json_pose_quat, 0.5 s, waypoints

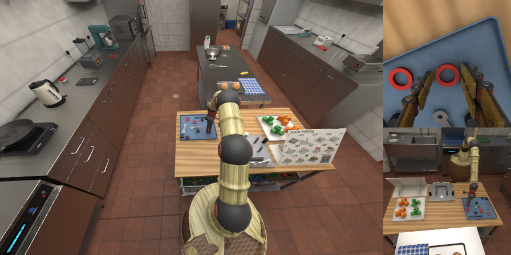R 650 -301 847, 0 0 -100, -74 67 0, 49. Base. Camera 49 155 1792, 57 -26 -78, -42 -91 0
{"arm": {"position": [0.650, -0.301, 0.847], "rotation": [0.001, -0.408, 0.913, -0.001], "gripper": 0.049}, "base": [0.000, 0.000, 0.000]}

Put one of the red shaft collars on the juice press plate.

{"arm": {"position": [0.649, -0.300, 0.846], "rotation": [0.002, -0.408, 0.913, -0.002], "gripper": 0.031}}
